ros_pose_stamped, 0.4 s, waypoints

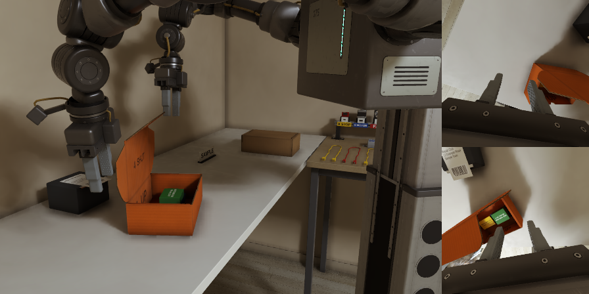R 484 -247 1050, 3 14 -99, -49 -86 -14, 45. L 622 129 982, -4 -22 -97, -19 -96 22, 48. Base. Camera 493 782 1191, -14 -96 -23, -99 15 0
right_pose: {position: {x: 0.4835, y: -0.2467, z: 1.0502}, orientation: {x: -0.965, y: 0.254, z: 0.005, w: 0.072}}
right_gripper: {position: 0.0446}
left_pose: {position: {x: 0.6217, y: 0.1289, z: 0.9821}, orientation: {x: 0.989, y: -0.099, z: -0.010, w: 0.112}}
left_gripper: {position: 0.0482}
base: {forward: 0.0000, left: 0.0000, turn_left: 0.000}

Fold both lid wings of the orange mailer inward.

right_pose: {position: {x: 0.5219, y: -0.3062, z: 1.0004}, orientation: {x: -0.986, y: 0.132, z: -0.008, w: 0.105}}
right_gripper: {position: 0.0479}
left_pose: {position: {x: 0.6194, y: 0.1163, z: 0.9806}, orientation: {x: 0.989, y: -0.100, z: -0.010, w: 0.112}}
